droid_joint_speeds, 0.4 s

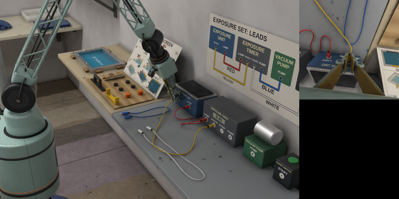R joints 16 25 123 32 11 -46, 739 -162 61, 39 0 -92, 0 100 0, 11. Torso joints 30. Base. Camera -151 -1519 886, 43 78 -46, 88 -48 0

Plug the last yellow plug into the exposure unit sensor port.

[0.00, 0.00, 0.00, -0.05, 0.00, 0.05, 0.88, 0.000, 0.000, 0.000, 0.000]
